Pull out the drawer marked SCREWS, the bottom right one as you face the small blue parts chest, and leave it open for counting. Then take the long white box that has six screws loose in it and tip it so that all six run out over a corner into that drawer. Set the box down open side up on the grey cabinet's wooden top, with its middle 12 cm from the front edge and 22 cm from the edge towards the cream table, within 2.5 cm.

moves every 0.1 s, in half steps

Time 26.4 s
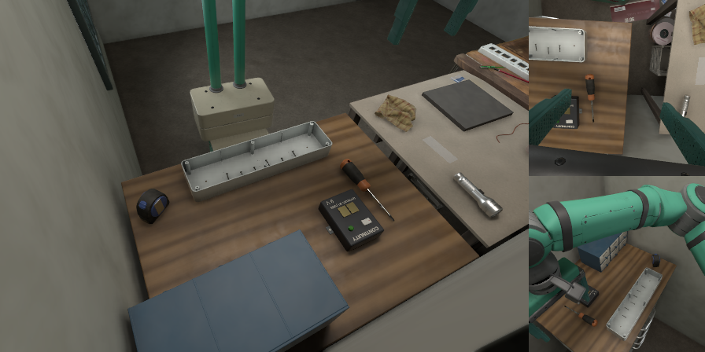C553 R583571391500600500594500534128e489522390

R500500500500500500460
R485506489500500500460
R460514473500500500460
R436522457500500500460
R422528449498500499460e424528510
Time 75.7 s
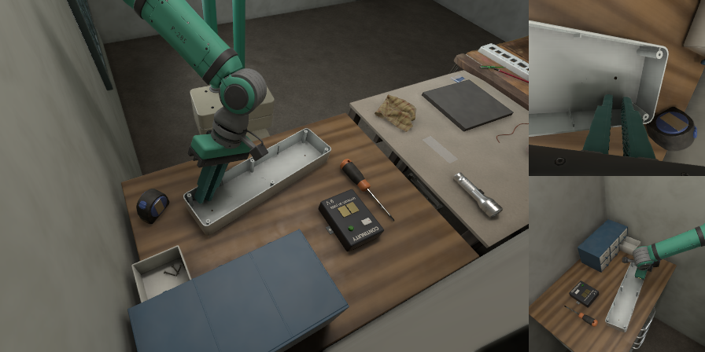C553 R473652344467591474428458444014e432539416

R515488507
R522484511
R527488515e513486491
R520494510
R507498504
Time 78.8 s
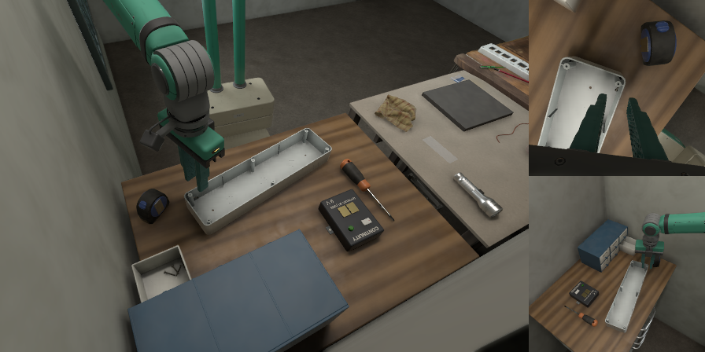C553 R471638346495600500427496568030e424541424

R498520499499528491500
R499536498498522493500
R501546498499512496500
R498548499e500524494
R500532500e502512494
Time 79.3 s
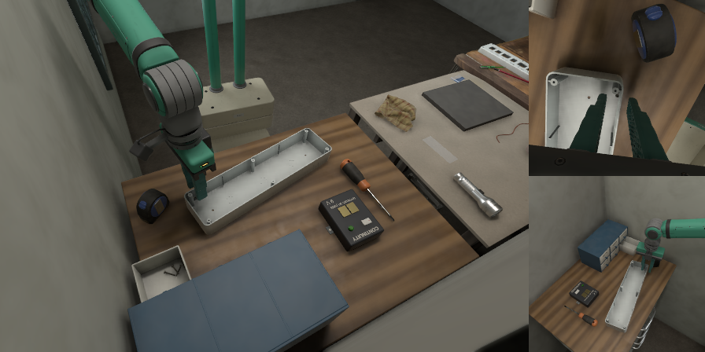C553 R471647345501600500439500579030e422547425

hold
hold
hold
R499510502500500500485
R498518501
R498518499
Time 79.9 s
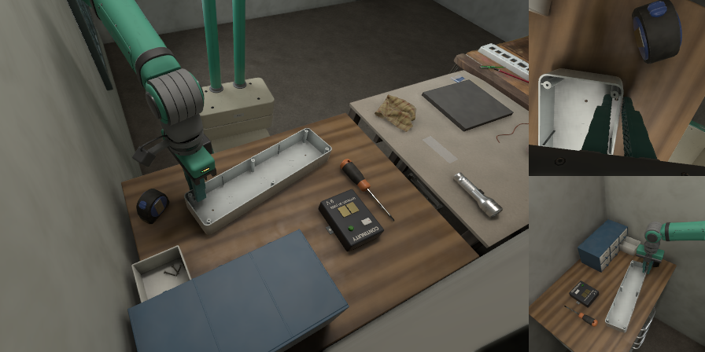C553 R470650346500600500439500579015e422549424

R500512500
R500508500
hold
hold
hold
R500498500499500502497
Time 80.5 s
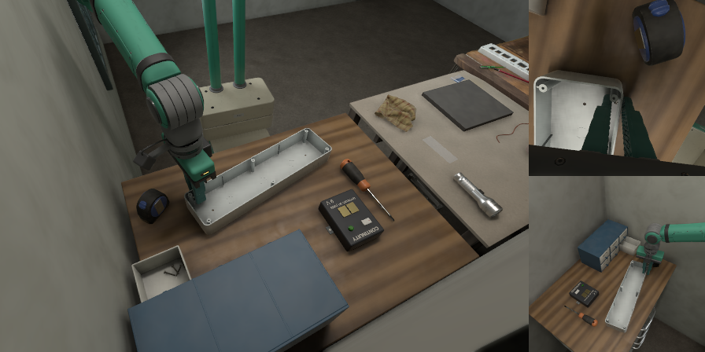C553 R470652346500600500439500579015e422550424

R500498500499500502496
R502500501500500500500
R500500500500500500497
R500500500
hold
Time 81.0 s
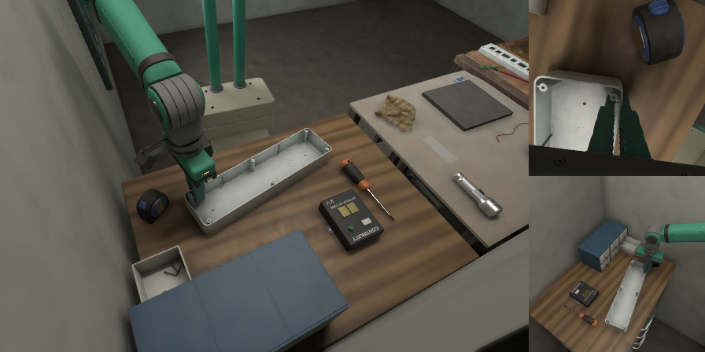C553 R470652346500600500439500579008e422550424

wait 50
R502502501
R504504501
R505506504
R505508504
R505510504
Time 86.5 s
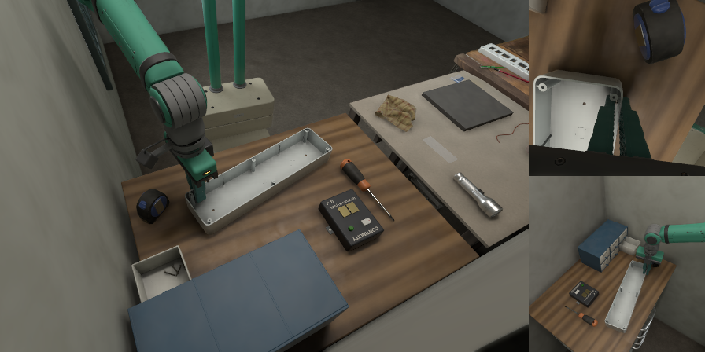C553 R471652346499600499439500579008e422550424

R507512504
hold
hold
hold
hold
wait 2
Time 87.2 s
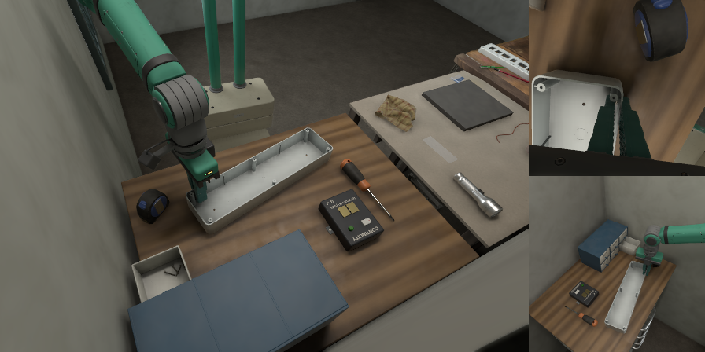C553 R471653346499600499439500579008e422550424

hold
hold
hold
hold
hold
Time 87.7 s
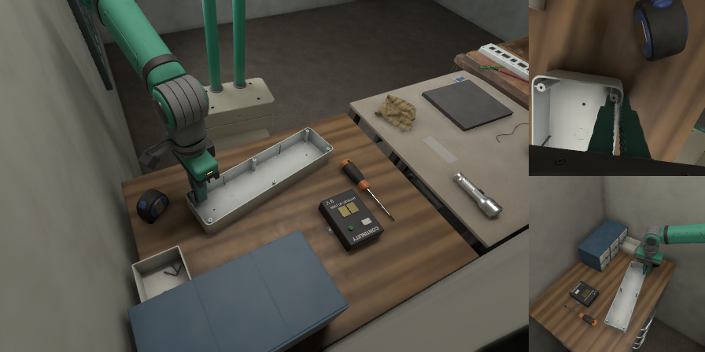C553 R471653346499600499439500579008e422550424

hold
hold
hold
hold
R501504502501500498522
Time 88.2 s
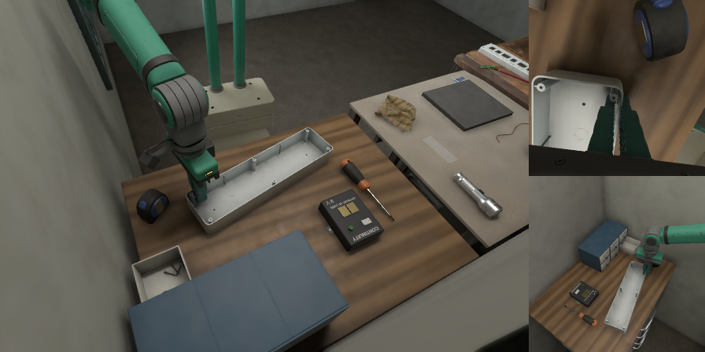C553 R471653346499600499439500579008e422550424

hold
hold
hold
hold
R502494499
R502484499
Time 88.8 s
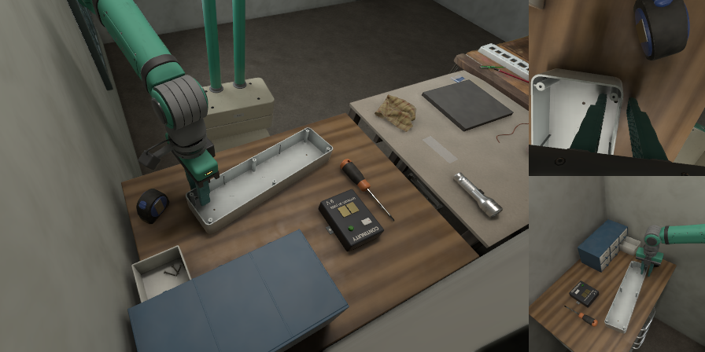C553 R472653346500600500439500579030e422551424

R502470501
R501458502e501470504
R501466502
R502484501
R500498500
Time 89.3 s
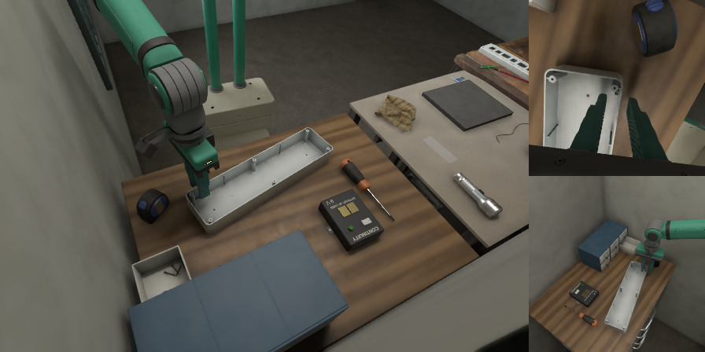C553 R472646347500600499439501579030e422546425

hold
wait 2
R497518497500500500485
R495534494
R497532497
R498518499
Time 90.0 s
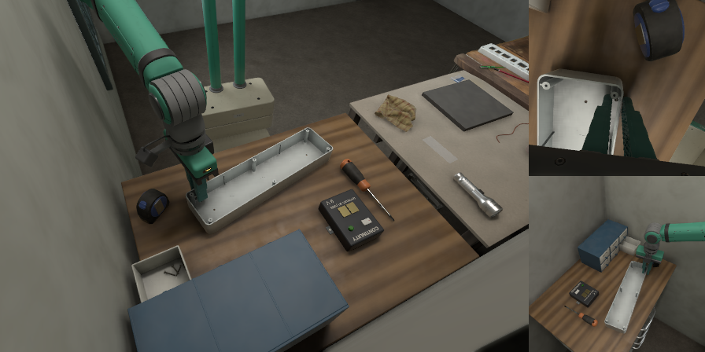C553 R471651346500600500439500579015e422550424

R498510499
hold
hold
hold
R502500501500500500494
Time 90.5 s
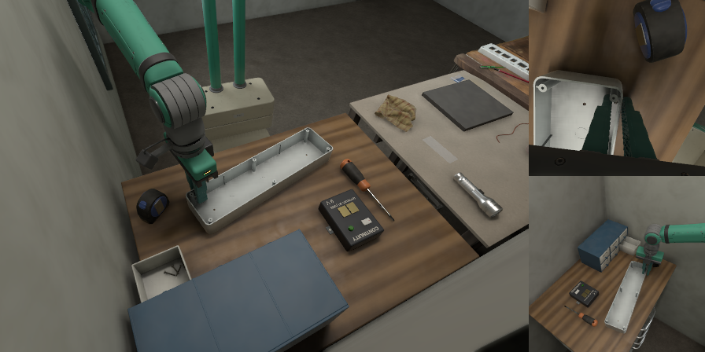C553 R471652346500600500439500579012e422550424

hold
hold
R500500500
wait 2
R500502500
R502506501
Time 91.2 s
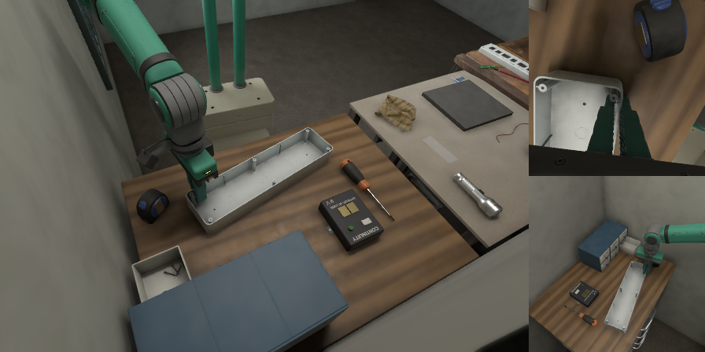C553 R471652346500600500439500579008e422551424

R504510501
R504514501
R504514501e504502495
hold
hold
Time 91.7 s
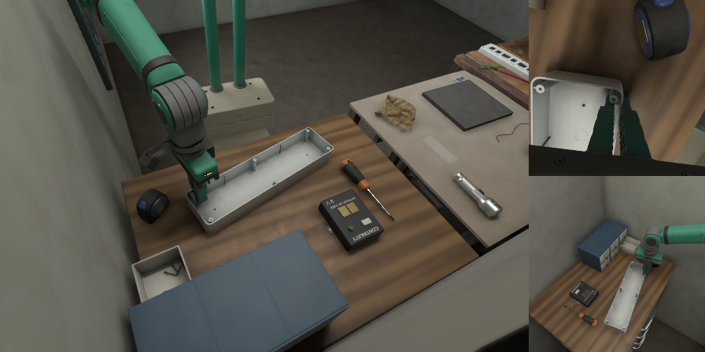C553 R471654346500600500439500579008e423550424

hold
R502504501500500500522
R502500501
R502492501
R501480502
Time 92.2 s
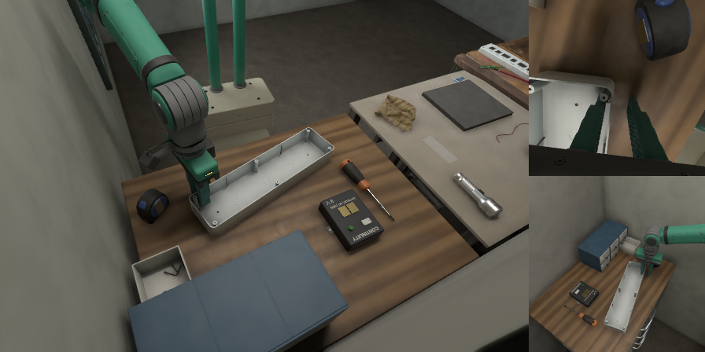C553 R472653346500600500439500579030e422550424

R503464503
R505458504
R504470501
R502488501
hold
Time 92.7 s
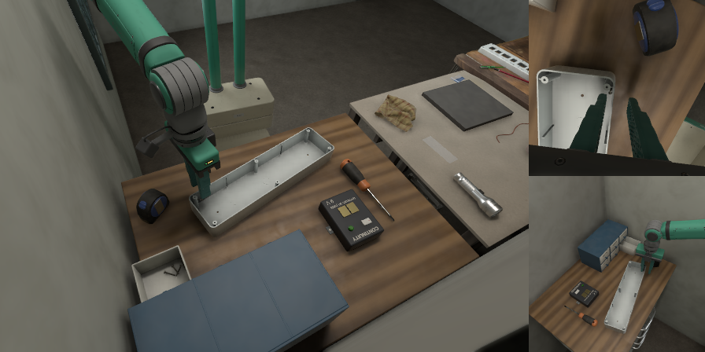C553 R472646347500600499439500579030e422546425

hold
R503514490500496500492
R506526481500494500500e515514479
R505530485
R500524494
R498516499
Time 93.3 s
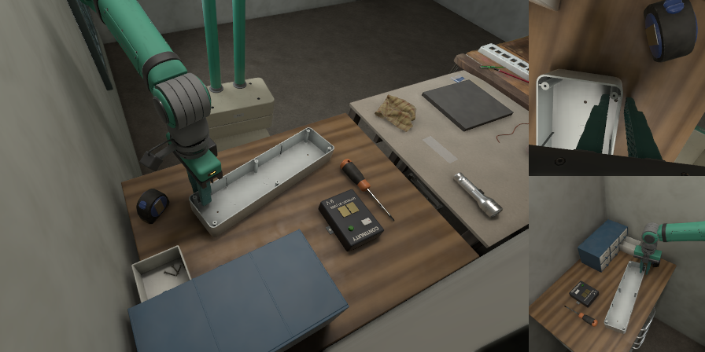C553 R473651344500600500437500577022e424550422

R501506498
hold
hold
R500498500500500500495
hold
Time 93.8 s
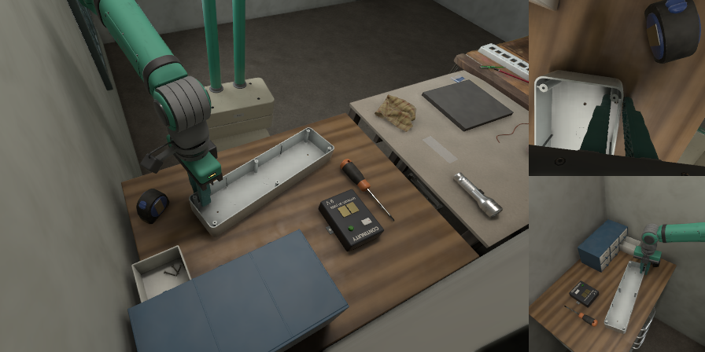C553 R473652344500600500437500577017e424550422

R500500500500500500495
hold
R500500500500500500497
hold
R500500500500500500497
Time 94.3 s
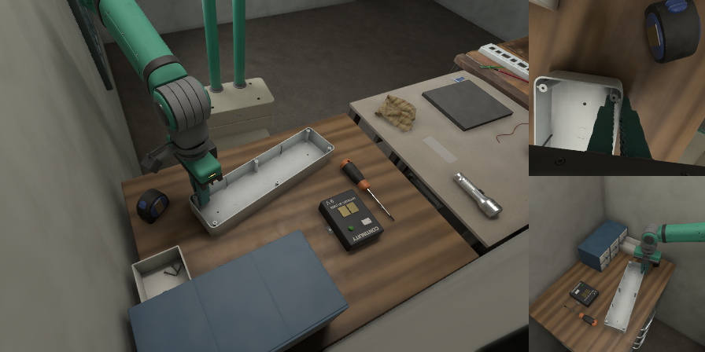C553 R473652344500600500437500577007e424550422

hold
hold
hold
hold
hold
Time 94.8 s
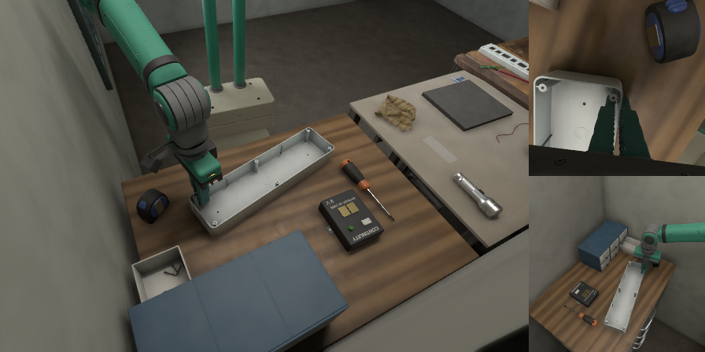C553 R473652344500600499437501577007e424550422

hold
hold
hold
hold
hold
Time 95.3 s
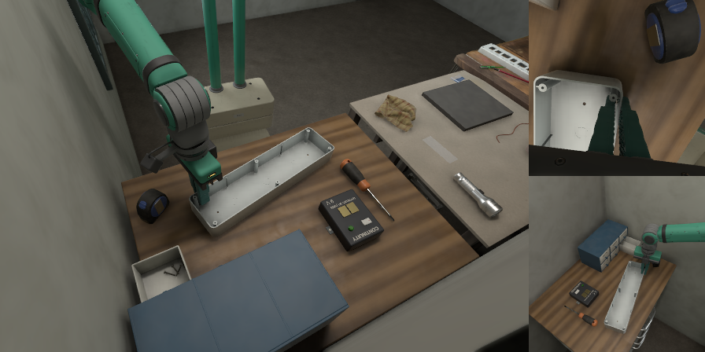C553 R473652344500600499437501577007e424550422

hold
hold
hold
hold
hold
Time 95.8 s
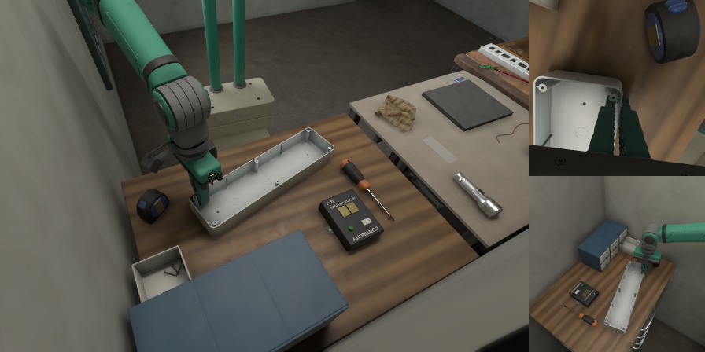C553 R473652344500600499437501577007e424550422

hold
hold
hold
hold
hold
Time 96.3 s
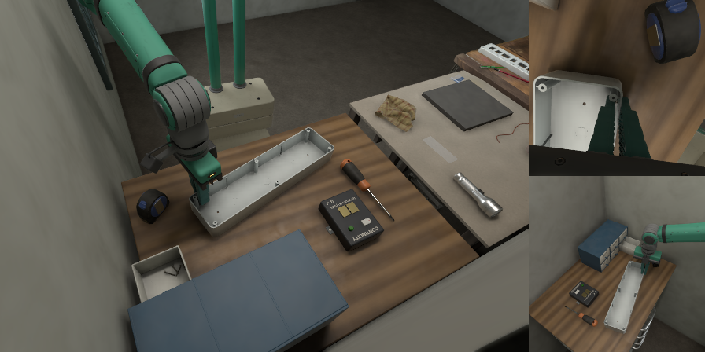C553 R473652344500600499437501577007e424550422

hold
hold
hold
hold
hold
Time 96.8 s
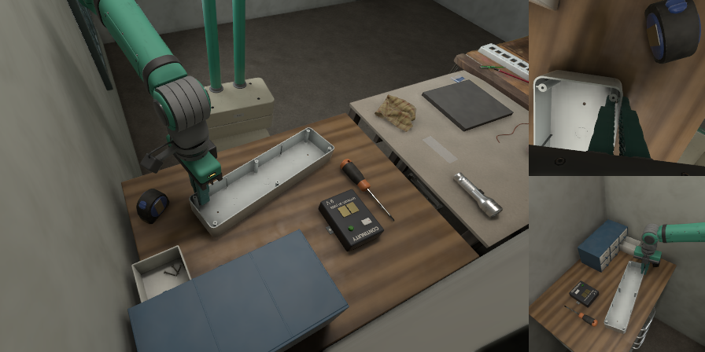C553 R473652344500600499437501577007e424550422

hold
hold
hold
hold
hold
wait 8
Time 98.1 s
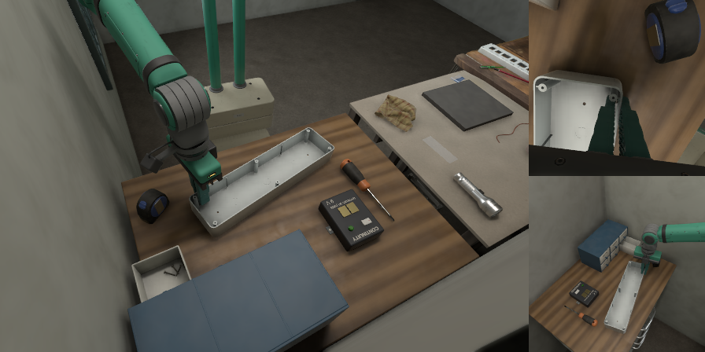C553 R473652344500600499437501577007e424550422

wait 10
R502504501
R503510503
R505518504
R506524506
R508530507
R510536507
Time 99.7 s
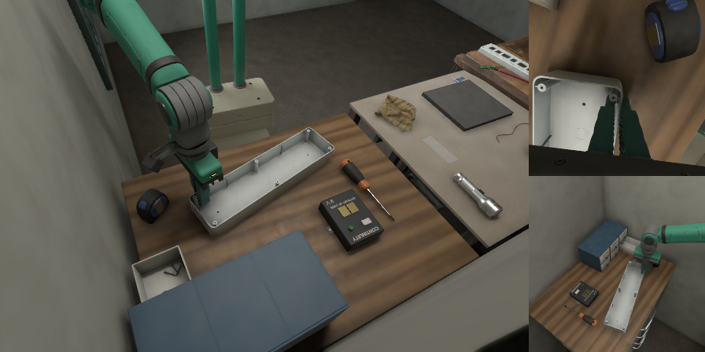C553 R473653344499600499437500577007e424551422

R510534507
R508530507
hold
hold
hold
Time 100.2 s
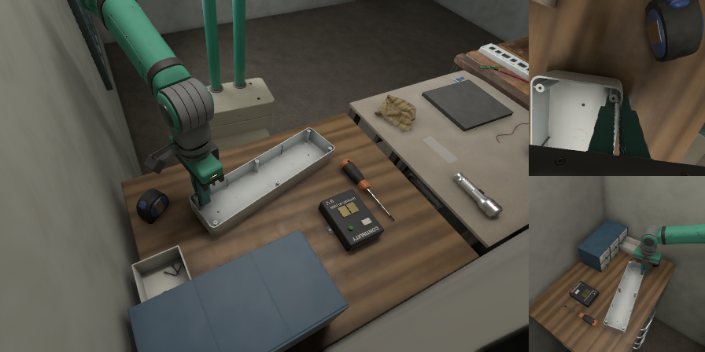C553 R473654344499600499437500577007e424551422

hold
hold
hold
hold
hold
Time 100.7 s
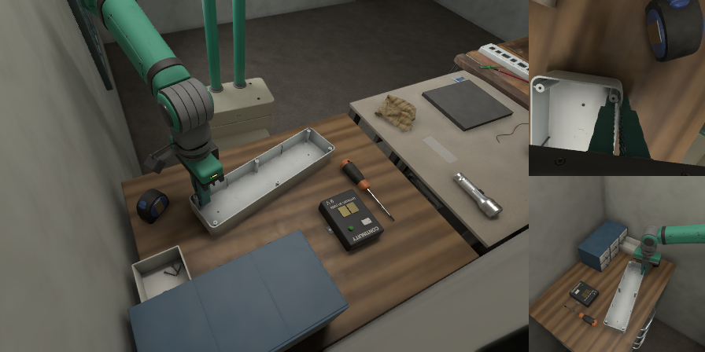C553 R473654344499600499437500577007e424551422

hold
hold
hold
hold
hold
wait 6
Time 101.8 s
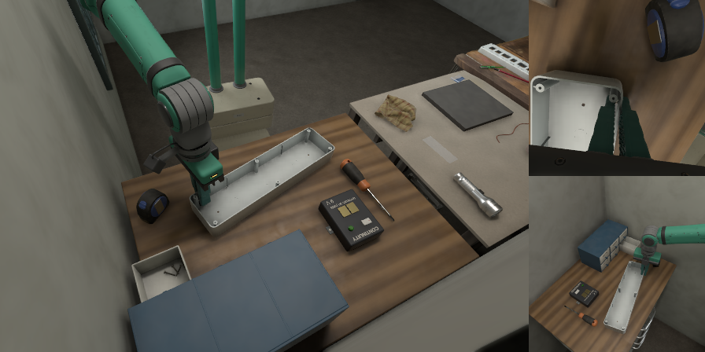C553 R473654344499600499437500577007e424551422

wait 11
R505514504
R502502501e503496497
R502500501
R500498500
hold
hold
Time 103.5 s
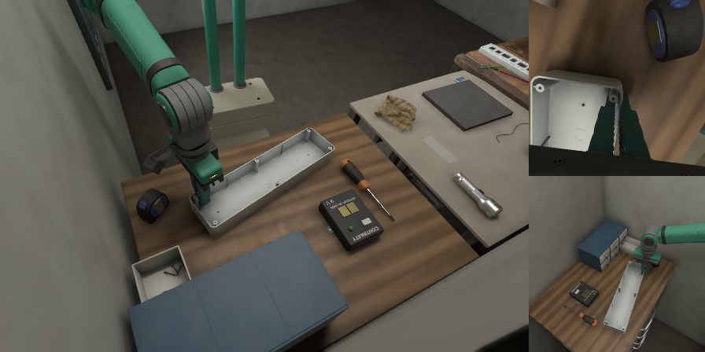C553 R473654344500600499437500577007e424551422

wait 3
R500498500
hold
hold
R500498500502500499523
hold
R500500500500500500500
hold
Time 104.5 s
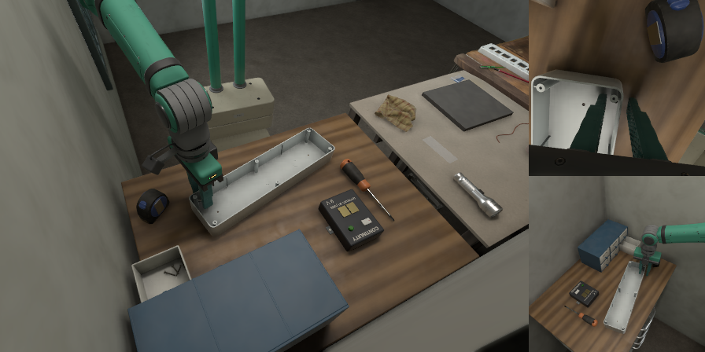C553 R473653345500600500436500577030e424551422

hold
hold
R502496501
R502488499
R505478497
R509464499
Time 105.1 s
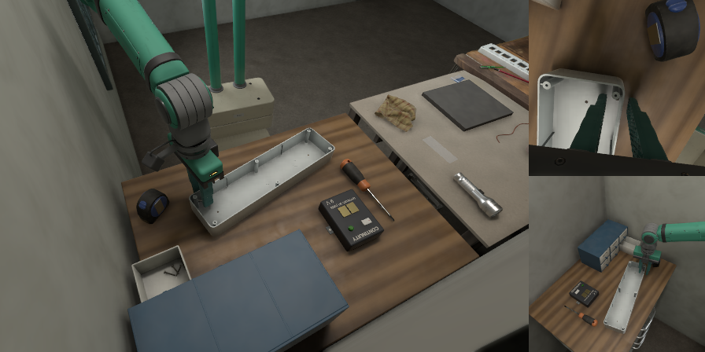C553 R474650344500600500437500577030e424549422

R510460501
R506476500
hold
hold
hold
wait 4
